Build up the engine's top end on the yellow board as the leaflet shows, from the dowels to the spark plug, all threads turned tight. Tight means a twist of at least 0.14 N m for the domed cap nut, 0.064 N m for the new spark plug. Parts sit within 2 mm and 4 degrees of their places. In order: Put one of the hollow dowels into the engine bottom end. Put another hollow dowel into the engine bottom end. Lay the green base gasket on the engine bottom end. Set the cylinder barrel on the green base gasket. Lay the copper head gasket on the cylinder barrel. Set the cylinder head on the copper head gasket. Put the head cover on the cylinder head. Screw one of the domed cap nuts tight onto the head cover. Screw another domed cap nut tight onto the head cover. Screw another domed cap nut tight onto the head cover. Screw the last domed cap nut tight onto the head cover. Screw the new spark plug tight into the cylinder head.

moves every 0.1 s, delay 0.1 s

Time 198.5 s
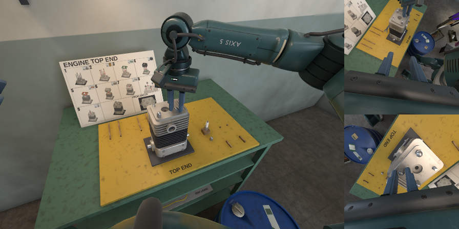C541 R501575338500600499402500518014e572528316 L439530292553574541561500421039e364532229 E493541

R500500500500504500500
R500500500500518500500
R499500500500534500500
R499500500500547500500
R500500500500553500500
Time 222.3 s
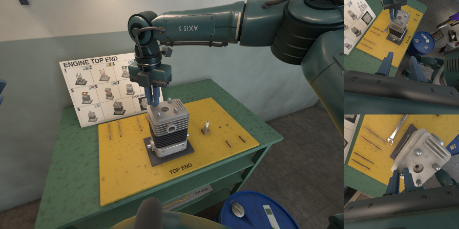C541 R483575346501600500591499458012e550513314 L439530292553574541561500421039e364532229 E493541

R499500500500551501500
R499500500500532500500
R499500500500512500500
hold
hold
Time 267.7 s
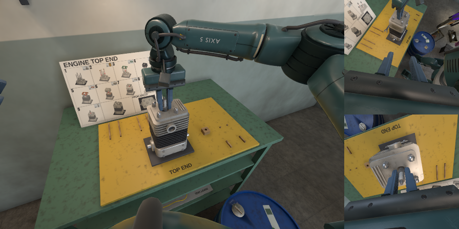C541 R492576342500600499406499465015e563525317 L439530292553574541561500421039e364532229 E493541

R500500500500518500500
R500500500500534500500
R500500500500547500500
R500500500500554500500
R500500500500555500500e499491498
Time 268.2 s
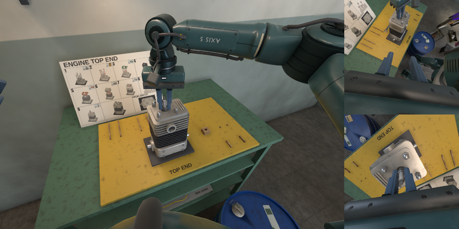C541 R492576342500600499400500506015e563524317 L439530292553574541561500421039e364532229 E493541

R500500500500554500500
R500500500500554500500
R500500500500555500500
R500500500500555500500
R500500500500555500500e498492498
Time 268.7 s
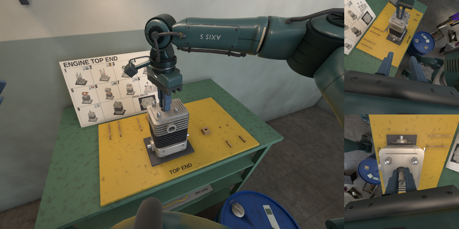C541 R492576342500600500451500587015e562520316 L439530292553574541561500421039e364532229 E493541

R500500500500555500500
R500500500500555500500
R500500500500555500500e498490497
R500500500500555500500
R500500500500555500500
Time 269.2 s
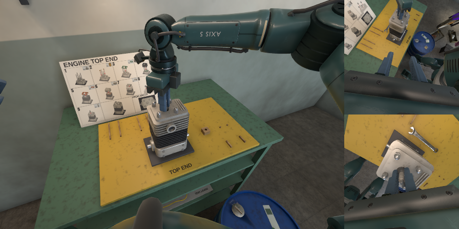C541 R492576342500600500547500588015e562516315 L439530292553574541561500421039e364532229 E493541

R500500500500554500500
R500500500500554500500
R500500500500555500500e495489496
R500500500500555500500
R500500500500555500500
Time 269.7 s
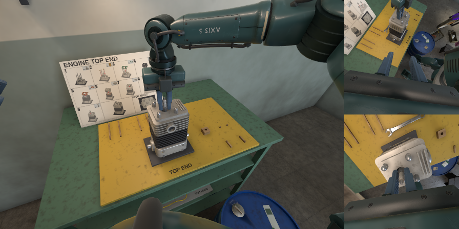C541 R492576342500600499600500509015e560512313 L439530292553574541561500421039e364532229 E493541

R500500500500551500500
R500500500500533500500
hold
hold
hold
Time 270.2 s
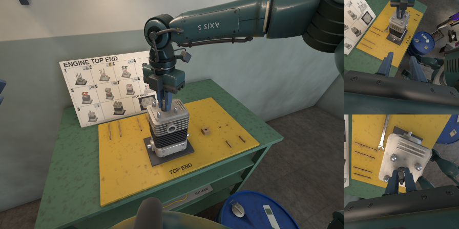C541 R492576342500600499583499444015e559508311 L439530292553574541561500421039e364532229 E493541

R500500500500498500510
R500500500500495500509
R500500500500489500500
R500500500500480500500
R500500500500466500500
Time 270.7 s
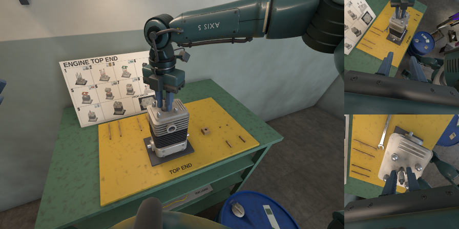C541 R492576342500600500587499450024e559508312 L439530292553574541561500421039e364532229 E493541

R500500500500454500500
R500500500500448500500e503507503
R500500500500446500500
R499500500500446500500
R500501500500446500500
